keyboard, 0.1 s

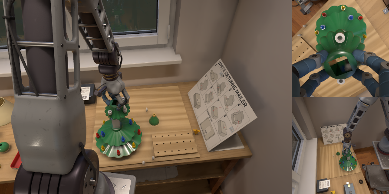R -139 617 554, 0 100 0, -84 0 55, 38, tips 19 -27 146, 18 28 146, -18 27 146, -18 -27 146. Base. Camera 908, -1 73 69, 100 2 0

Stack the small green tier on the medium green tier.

> a5 f2 s4 q4 x15
